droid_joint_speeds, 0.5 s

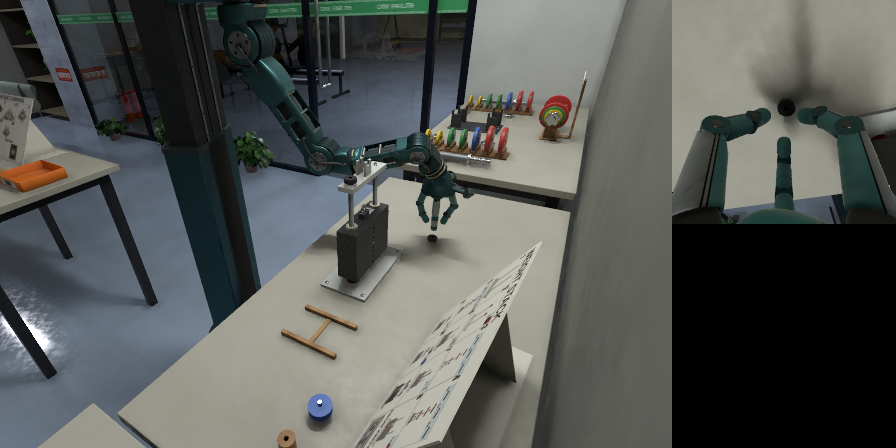R joints 8 26 80 20 -71 149, 581 -37 68, 0 0 -100, -93 -38 0, 38, tips 0 -27 153, 24 14 152, -24 14 153. Torso joints 660. Base. Camera 455 -1012 636, -15 85 -51, 99 15 -4

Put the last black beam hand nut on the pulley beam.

[0.02, -0.02, -0.33, 0.07, 0.32, -0.15, 0.74, 0.000, 0.000, 0.000, 0.000, 0.000, 0.000, 0.000, 0.000, 0.000, 0.000, 0.000, 0.000, 0.000]
